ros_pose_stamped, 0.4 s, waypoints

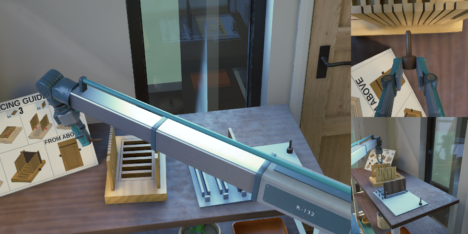R 773 -626 167, -32 3 -95, 8 100 0, 20. Base. Camera 591 770 1208, -7 -81 -58, -99 12 -4
pose: {position: {x: 0.7727, y: -0.6263, z: 0.1673}, orientation: {x: -0.042, y: -0.986, z: -0.006, w: 0.163}}
gripper: {position: 0.0204}
base: {forward: 0.0000, left: 0.0000, turn_left: 0.000}

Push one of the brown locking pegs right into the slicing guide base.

pose: {position: {x: 0.7794, y: -0.6266, z: 0.0560}, orientation: {x: -0.042, y: -0.986, z: -0.006, w: 0.160}}
gripper: {position: 0.0000}
base: {forward: -0.0001, left: 0.0000, turn_left: 0.000}
